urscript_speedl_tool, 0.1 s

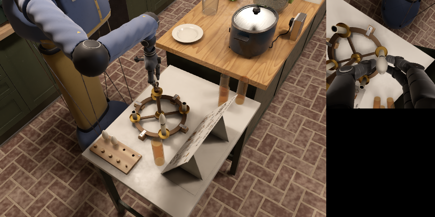R -121 1088 1117, 2 100 -1, 16 1 99, 21, tips 0 -22 176, 15 22 177, -15 21 178. Base. Camera 1255, -5 77 64, 100 7 0

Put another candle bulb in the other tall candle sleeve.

speedl(in_tool([0.008, 0.000, 0.001, 0.05, 0.06, 1.81]), a=5)
rq_move(244)
set_thumb([0.000, 0.000, 0.000])
set_index([0.000, 0.000, 0.000])
set_middle([0.000, 0.000, 0.000])
set_base([0.000, 0.000, 0.00])
